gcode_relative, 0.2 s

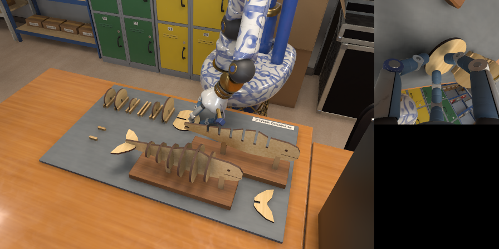R 402 45 40, 11 -49 -86, 19 -84 51, 29, tips 0 -23 147, 20 11 146, -19 11 146. Base. Camera 1045 424 686, -62 -41 -67, -55 84 -1

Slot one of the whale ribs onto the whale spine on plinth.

G91 G1 X1.1 Y-3.4 Z-1.7
